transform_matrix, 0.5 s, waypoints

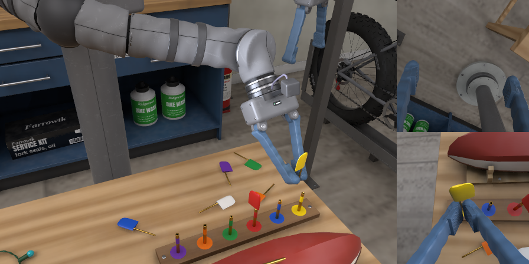R 736 109 87, 65 -6 -75, -9 -100 -1, 2. L 507 379 194, 0 0 -100, 15 -99 0, 124. Camera 1018 -319 532, -66 48 -58, 59 81 0
right matrix: 0.750 -0.093 0.654 0.736 -0.074 -0.996 -0.057 0.109 0.657 -0.005 -0.754 0.087; gripper: 0.002
left matrix: 0.988 0.154 0.004 0.507 0.154 -0.988 0.002 0.379 0.005 -0.001 -1.000 0.194; gripper: 0.124

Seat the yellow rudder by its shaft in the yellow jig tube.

right matrix: 0.712 -0.084 0.697 0.749 -0.060 -0.996 -0.058 0.113 0.700 -0.001 -0.714 0.084; gripper: 0.000
left matrix: 0.988 0.154 0.005 0.507 0.154 -0.988 0.001 0.379 0.005 0.000 -1.000 0.194
